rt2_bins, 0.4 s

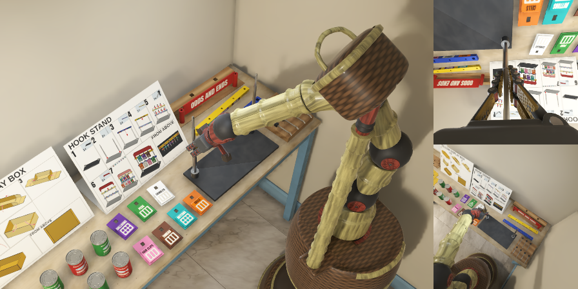R 486 325 177, 52 11 -85, -22 98 -1, 11. Base. Camera -422 840 1481, 52 -35 -78, -54 -84 1

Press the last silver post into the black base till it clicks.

0 127 128 120 128 128 128 255 128 128 128
